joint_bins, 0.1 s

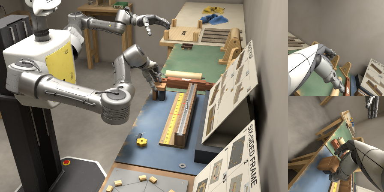R joints 80 24 -71 119 49 -66 17, 513 184 76, 42 0 -91, -1 100 0, 71, tips 12 8 134, 25 95 136, 6 95 135, -11 44 72. L joints -57 75 53 139 30 -22 126, 461 479 264, 72 -59 -38, -69 -70 -22, 104, tips 9 10 133, 25 -112 135, 6 -113 135, -11 -113 131. Torso joints 577. Base. Camera 808 -1088 750, -24 84 -49, 97 26 -2

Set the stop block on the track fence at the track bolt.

128 128 128 128 128 128 128 175 128 128 128 128 128 128 128 128 128 128 128 128 128 128 128 128 128 128 128 255 128 128 128 128 128 128 128 128 128 128 128 128 128 128 128 128
